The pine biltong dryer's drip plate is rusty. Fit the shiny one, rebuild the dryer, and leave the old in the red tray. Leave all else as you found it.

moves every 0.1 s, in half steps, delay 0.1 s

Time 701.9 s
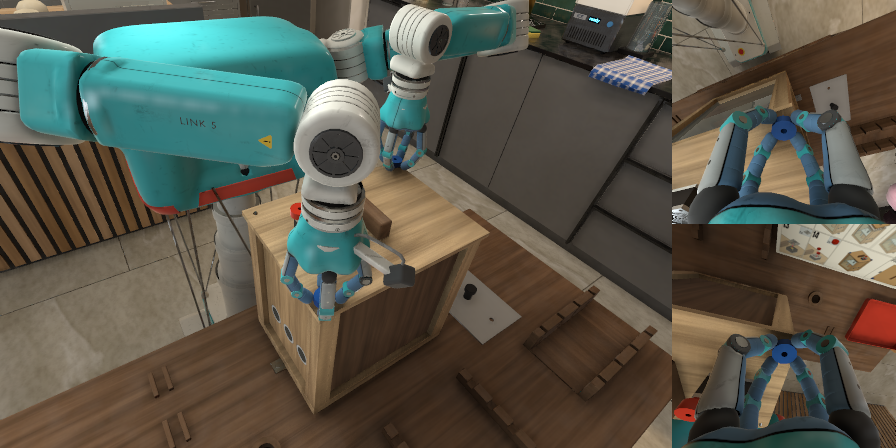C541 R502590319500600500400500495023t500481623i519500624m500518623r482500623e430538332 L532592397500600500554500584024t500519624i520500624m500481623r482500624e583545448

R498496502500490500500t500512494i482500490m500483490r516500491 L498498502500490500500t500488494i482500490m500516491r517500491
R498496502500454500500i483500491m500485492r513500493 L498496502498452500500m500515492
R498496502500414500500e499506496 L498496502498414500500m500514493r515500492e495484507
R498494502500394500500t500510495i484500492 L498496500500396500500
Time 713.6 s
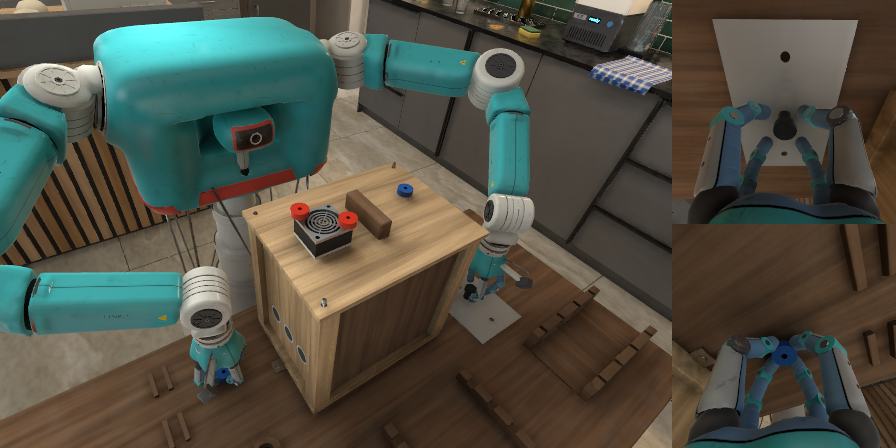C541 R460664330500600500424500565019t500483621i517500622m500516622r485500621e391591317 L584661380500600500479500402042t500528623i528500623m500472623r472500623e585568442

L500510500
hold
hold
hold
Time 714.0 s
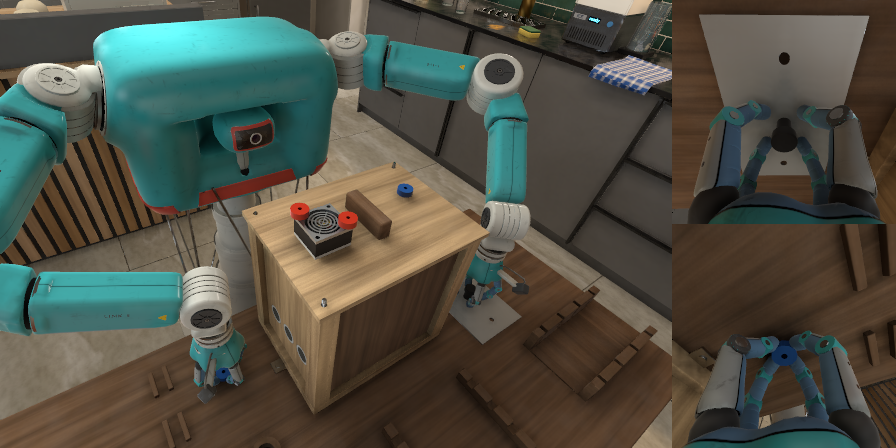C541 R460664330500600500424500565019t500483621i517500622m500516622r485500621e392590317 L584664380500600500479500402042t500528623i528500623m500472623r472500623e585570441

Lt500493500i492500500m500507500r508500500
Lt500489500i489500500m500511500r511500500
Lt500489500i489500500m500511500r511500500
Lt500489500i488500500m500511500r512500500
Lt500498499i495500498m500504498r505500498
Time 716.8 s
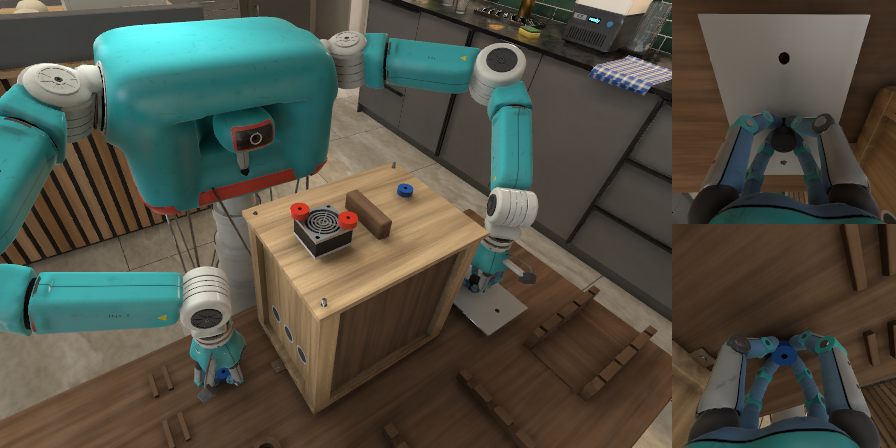C541 R460664330500600500424500565019t500483621i517500622m500516622r485500621e392590317 L584656380500600500479500402011t500512622i512500622m500487622r487500622e585565443

R498502500t500511495i482499491m501485493r515499493 L491496485502500500500
R498498500t500504499i494500498m500494498r505500498 L484498469502498502500
Rt500499500i501500500m500501500r499500500 L475506466
R498496500t500498500i502500500m500502500r498500500 L473518477
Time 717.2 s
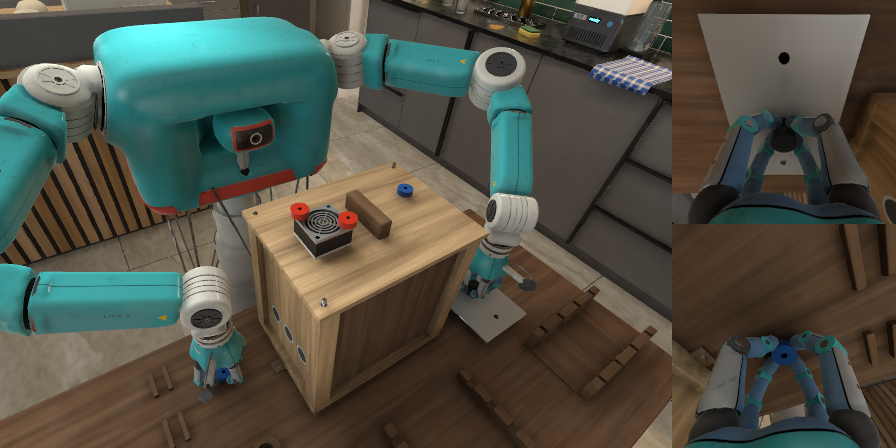C541 R460664330500600500424500565021t500482622i518500623m500517623r484500622e392590317 L581657375499600501480501402011t500512622i512500622m500487622r487500622e584567438

R498480500t500497500i503500500m500503500r497500500 L482524489
R498460500t500496500i503500500m500504500r496500500 L491524498
R500450502t500492500i507500500m500509500r492500501 L498522502
R500456502i507500500r492500501 L500518502
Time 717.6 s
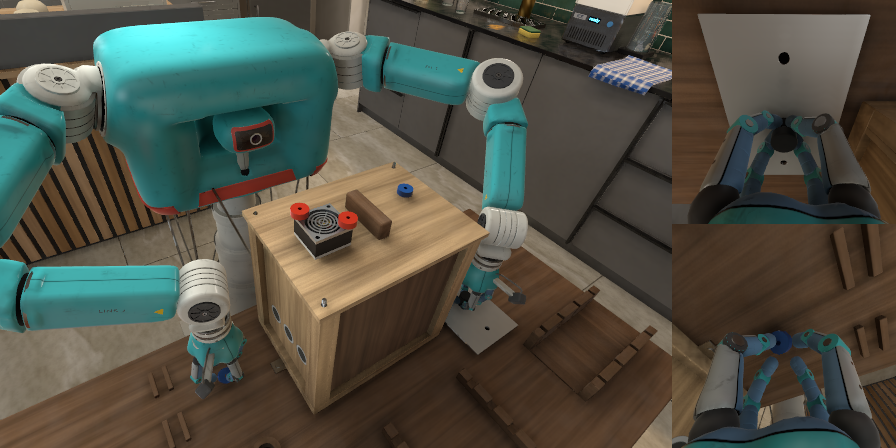C541 R460658330500600500424500565031t500477622i522500623m500521623r479500622e391587316 L579663373499600501480501402011t500512622i512500622m500487622r487500622e582571435

R500472500t500496500r493500501 L500508500
Rt500498501
Rm500502501
hold
Rm500501500
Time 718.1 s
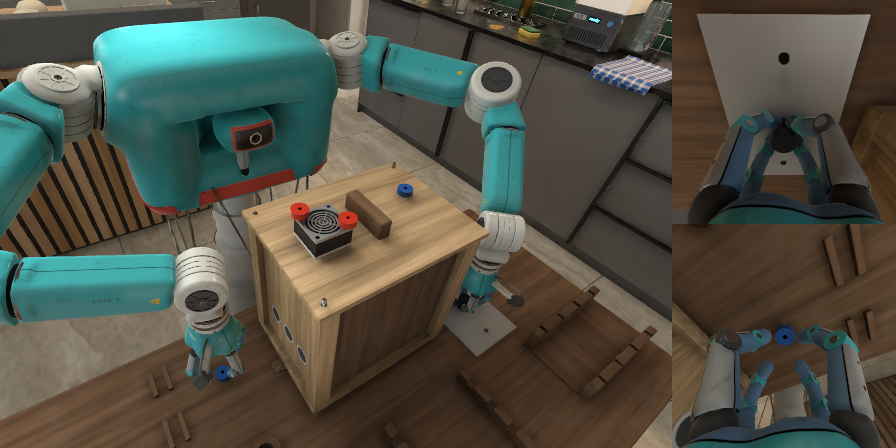C541 R460655330500600500424500565043t500472623i528500623m500528623r472500623e391585316 L579664373499600501480500402011t500511622i512500622m500487622r487500622e582572434

hold
hold
R500500500
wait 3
Lt500488493i481499489m500519489r519499489
L498498500t500499500i499500500m500501500r501500500
Lt500501500i501500500m500499500r499500500
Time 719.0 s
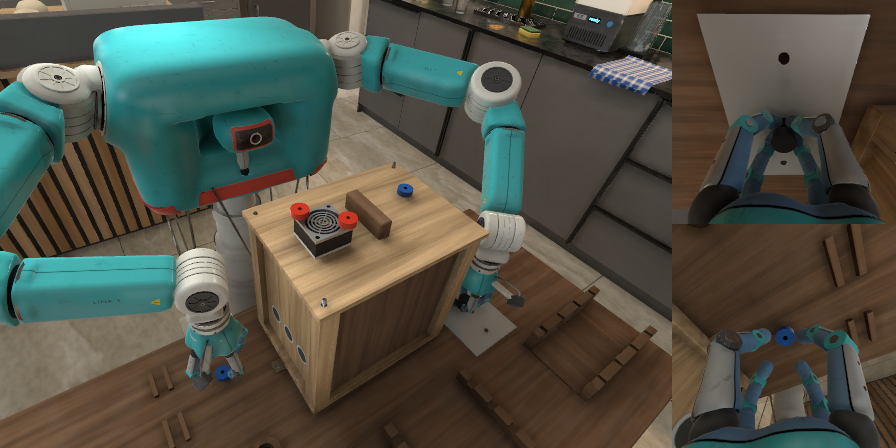C541 R460655330500600500424500565043t500472623i528500623m500528623r472500623e391585316 L579664373499600501480501402012t500512622i512500622m500487622r487500622e582572434

Lt500502500i502500500m500498500r498500500
Lt500503499i503500499m500497499r497500499
Lt500509500i509500500m500492500r492500500
Lt500515501i517500500m500484500r485500500
L500492502t500513501i514500501m500487501
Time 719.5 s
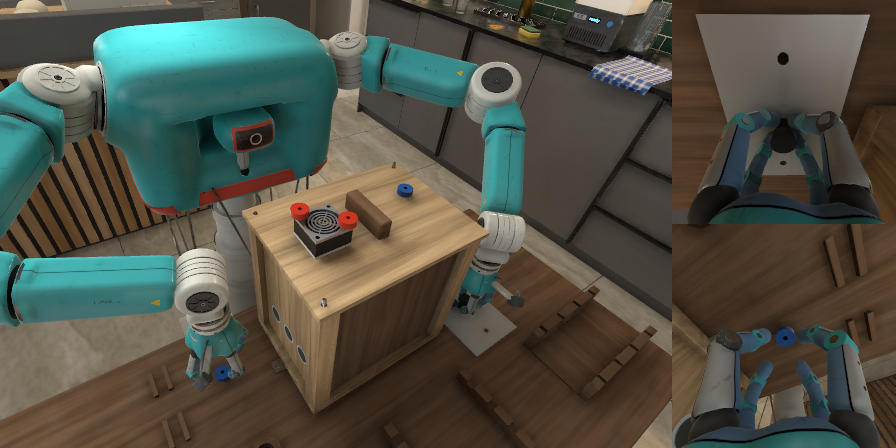C541 R461655330500600500424500565043t500472623i528500623m500528623r472500623e391585316 L579664373499600501480500402021t500517622i517500622m500482622r482500622e582572434

L500474502t500508501
L498452502t500504500
L497430505
L497414507t500501500
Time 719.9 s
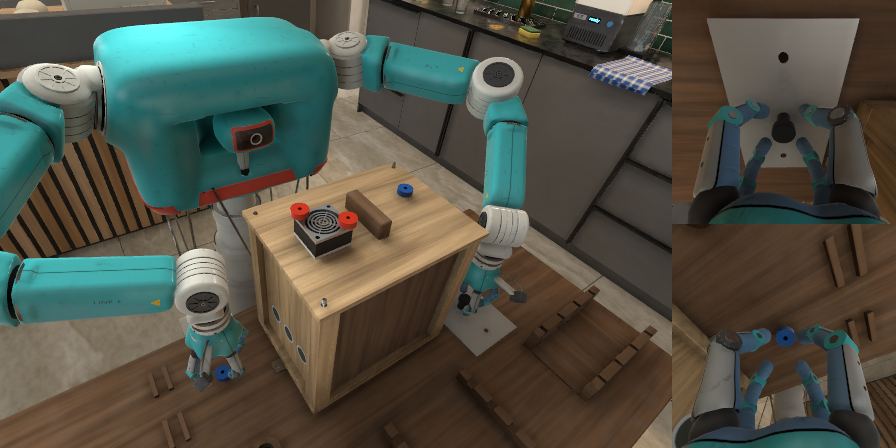C541 R461655330500600500424500565043t500472623i528500623m500528623r472500623e391585316 L579659373499600501480500402047t500530623i530500623m500470623r470500623e583569436

L496400509
L492392514
L491388518e500440533
L493388518e496440531
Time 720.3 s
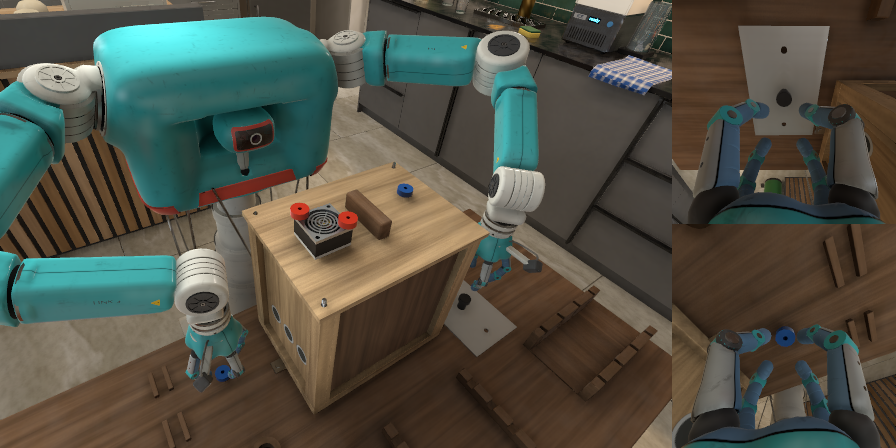C541 R461655330500600500424500565043t500472623i528500623m500528623r472500623e391585316 L578636375499600500480500402048t500531623i530500623m500469623r469500623e584554444

L493386516500500500500
L491388516
L491388516
L491388516
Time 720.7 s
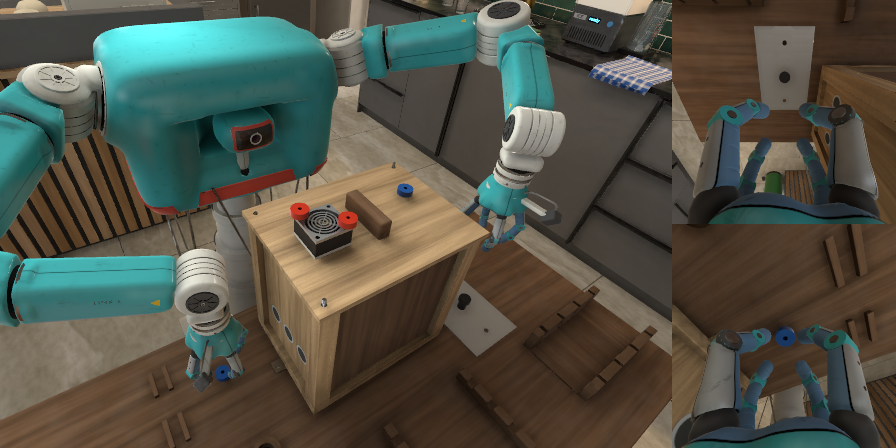C541 R461655330500600500424500565043t500472623i528500623m500528623r472500623e391585316 L576612378499600500480500402048t500531623i530500623m500469623r469500623e583543451

L484390513
L475394507500500498500
L452406493e480458490
L429424479e476460470
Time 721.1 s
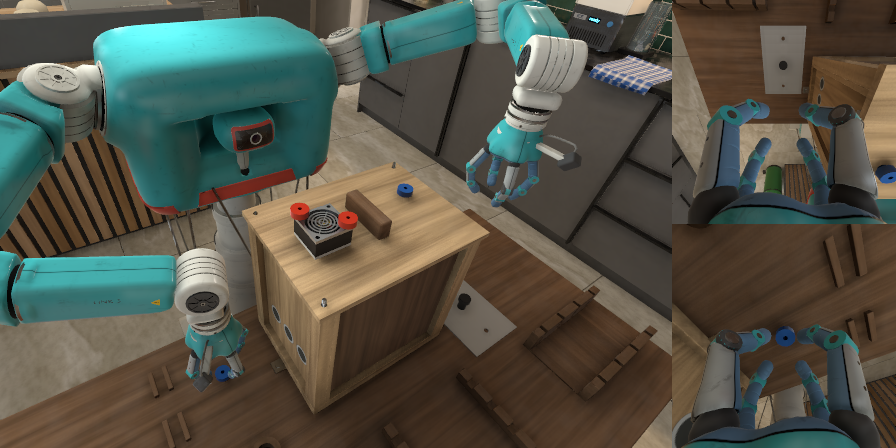C541 R461655330500600500424500565043t500472623i528500623m500528623r472500623e391585316 L572589380500600500480500402048t500531623i530500623m500469623r469500623e580535452

L412452468e475470454
L403476460e472478442
L398490457500502502500e467482435
L397496455e463484434
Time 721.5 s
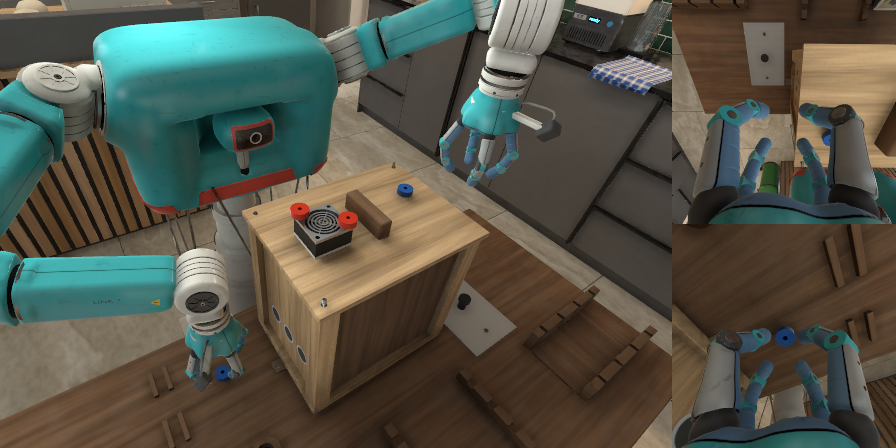C541 R461655330500600500424500565043t500472623i528500623m500528623r472500623e391585316 L555580374501600500480500402048t500531623i530500623m500469623r469500623e575530444

L397498455
L399496454
L402498456
L408498459
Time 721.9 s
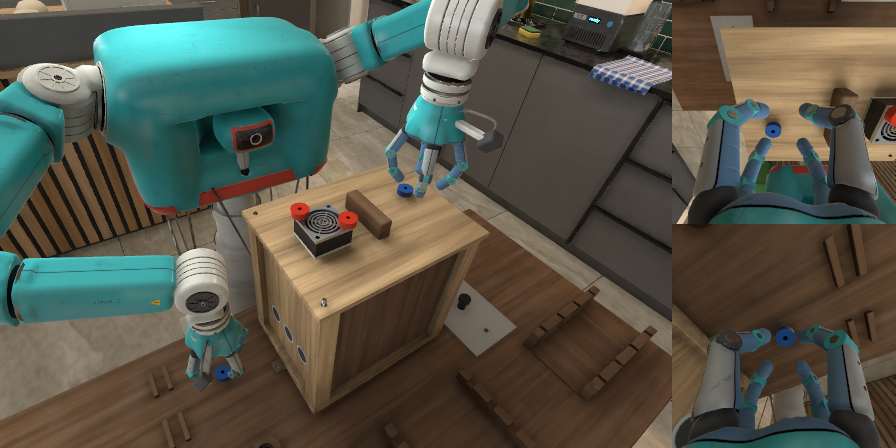C541 R461655330500600500424500565043t500472623i528500623m500528623r472500623e391585316 L533580364500600500479500402048t500531623i530500623m500469623r469500623e566527429

L429500469
L454502483
L478502494
L494500499
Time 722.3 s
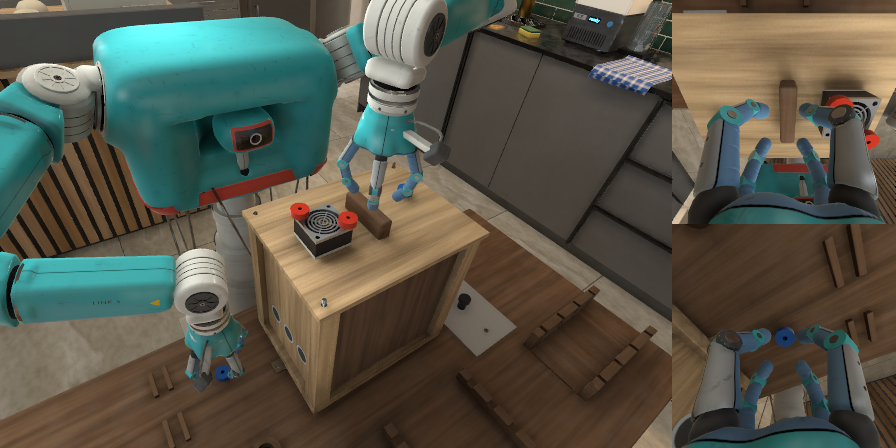C541 R460655330500600500424500565043t500472623i528500623m500528623r472500623e391585316 L518581357500600500479500402048t500531623i530500623m500469623r469500623e557527419

hold
hold
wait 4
L499496504
hold
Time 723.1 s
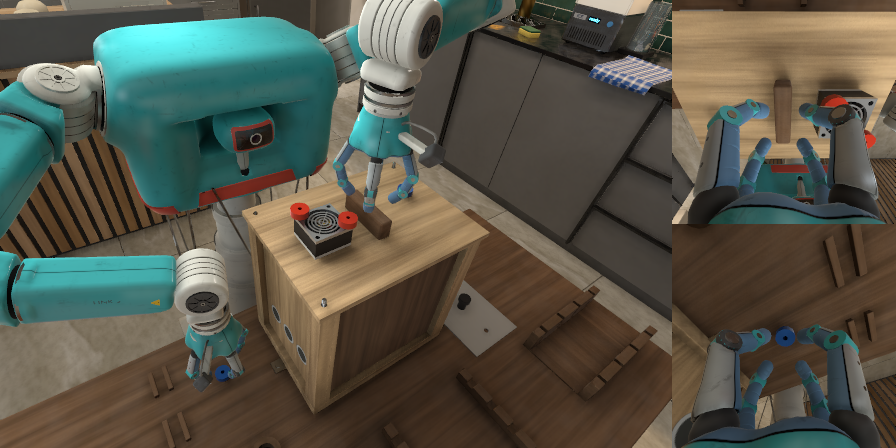C541 R461655330500600500424500565043t500472623i528500623m500528623r472500623e391585316 L517581357500600500479500402048t500531623i530500623m500469623r469500623e556527418

hold
hold
L498516502
L500534502
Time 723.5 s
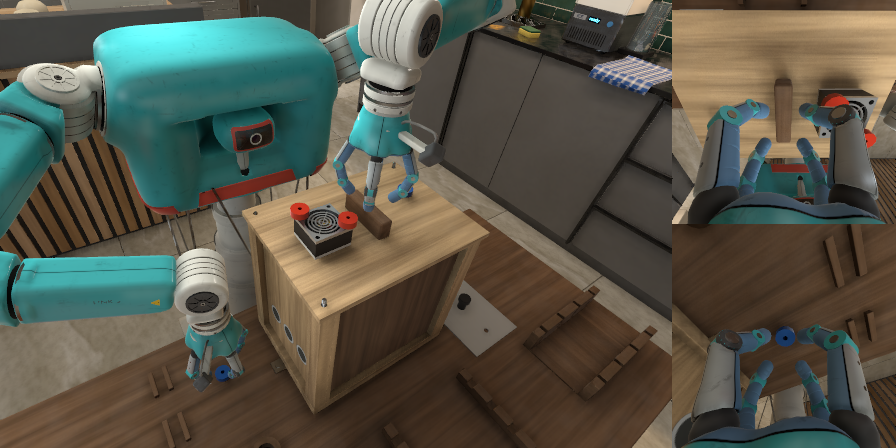C541 R460655330500600500424500565043t500472623i528500623m500528623r472500623e391585316 L517582357500600500479500402048t500531623i530500623m500469623r469500623e557527418

L502540502
L500534500
L498520502
hold
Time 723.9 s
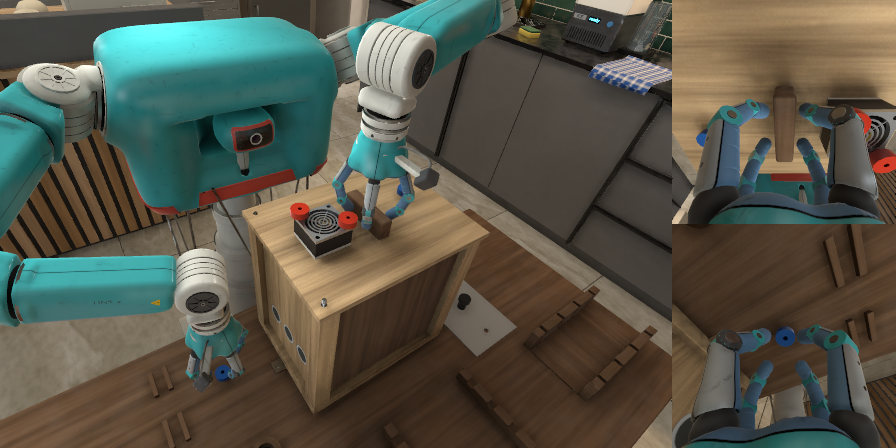C541 R461655330500600500424500565043t500472623i528500623m500528623r472500623e391585316 L517590357500600500479500402048t500531623i530500623m500469623r469500623e558530417

hold
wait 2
Lt500492500i492500500m500508500r507500500
Lt500488500i489500500m500512500r511500500
Lt500488500i488500500m500512500r511500500
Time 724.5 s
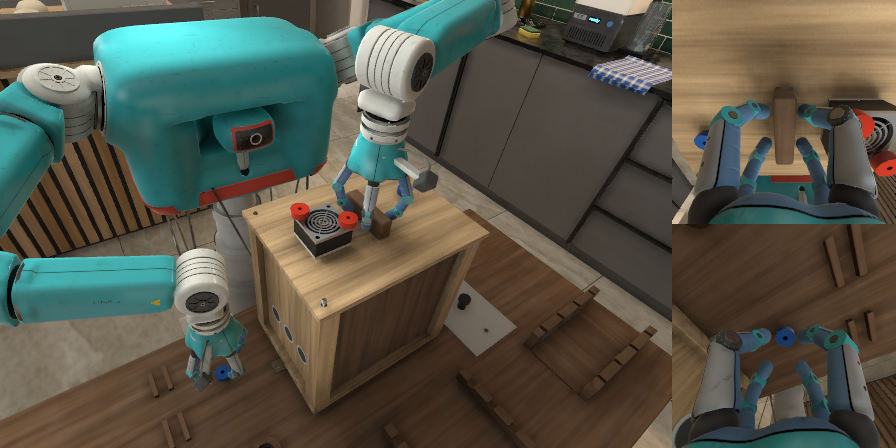C541 R461655330500600500424500565043t500472623i528500623m500528623r472500623e391585316 L517590357500600500479500402041t500527623i527500623m500472623r472500623e558530417

Lt500498499i497500499m500503499r503500499
Lt500490494i485500492m500515492r514500493
Lt500481488i474500483m500526483r525500484
L498486502t500479488i472500482m500528482r528500483
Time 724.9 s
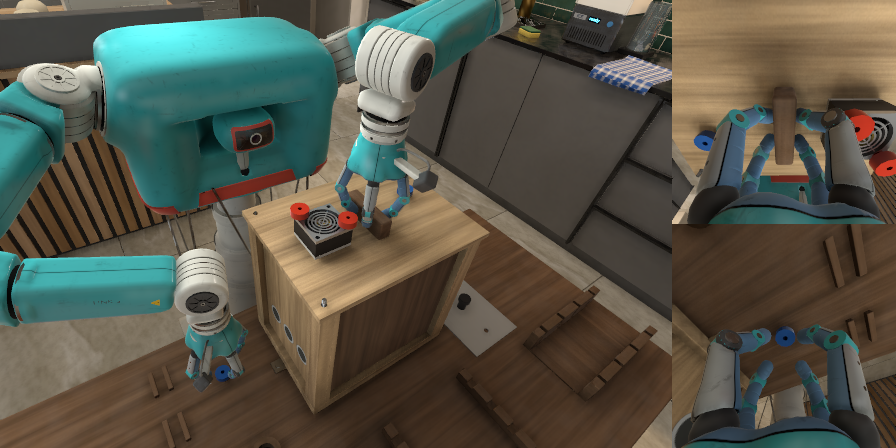C541 R461655330500600500424500565043t500472623i528500623m500528623r472500623e391585316 L517590357500600500479500402029t500522622i521500622m500479622r478500622e558530417

L498468502e493482505
L498454500t500478487i470500480m500530480r530500481
L498448500t500475484i466500476m500533476r533500477
L498460502t500473482i463500472m500536472r536500473
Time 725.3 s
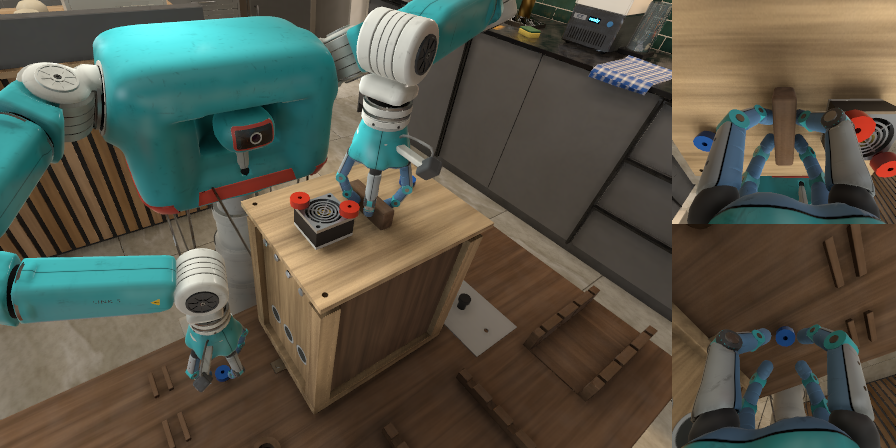C541 R460655330500600500424500565043t500472623i528500623m500528623r472500623e391585316 L517583357500600500479500402028t500521622i521500622m500480622r478500621e557527418

L498478502
Li463500471
L498494502
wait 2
R498480500498508500500 L518494511
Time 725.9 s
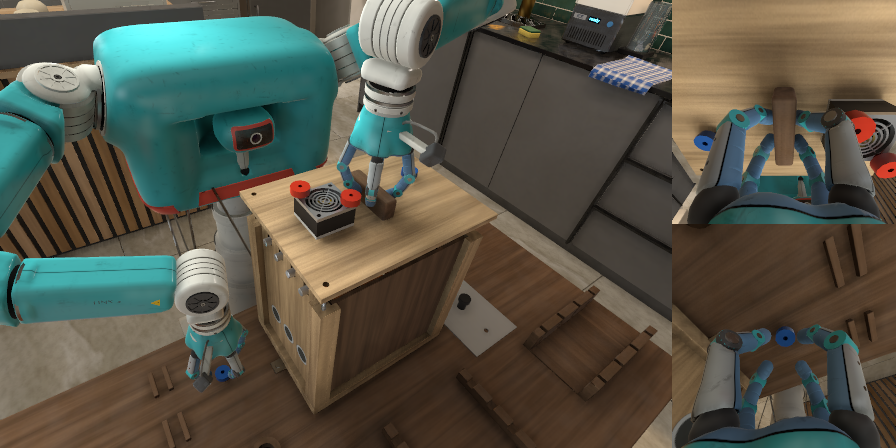C541 R461655330500600500424500565043t500472623i528500623m500528623r472500623e391585316 L517581357500600500479500402028t500521621i521500622m500480622r478500621e556526418

R498460498498516500500 L543494520
R498438498500524500500 L569494531
R497422496500532500500 L587494540
R497414494500536500500 L596494542
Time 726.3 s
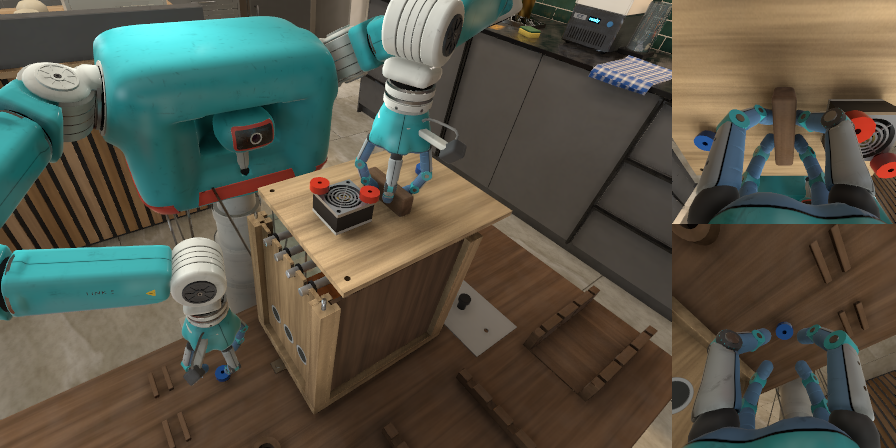C541 R460645329500600500434500575043t500472623i528500623m500528623r472500623e389579315 L529581361500600500479500402028t500521621i521500622m500480622r478500621e565528427

R497412496500536500500 L596494544e543508565
R497412496500536500500 L598494544e537508566
R497412496500536500500 L596494544e535514565
R497414496500536500500 L598494544e530516559
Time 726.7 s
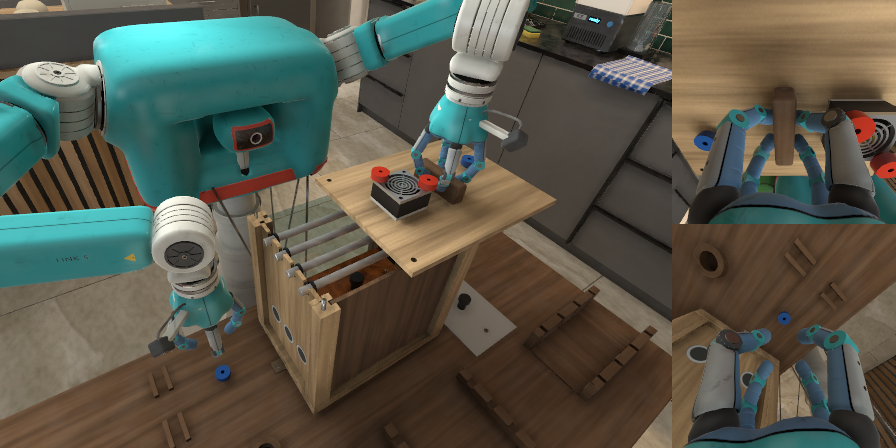C541 R460629328500600500454500589043t500472623i528500623m500528623r472500623e388572315 L548581369500600500479500402028t500521621i521500622m500480622r478500621e572529438

R497412494500538500500 L598494544e526514558
R497412494500538500500 L596494544e522516551
R497412494498536500500 L596494544e518516550
R497414494498536502500 L598494544e515514544
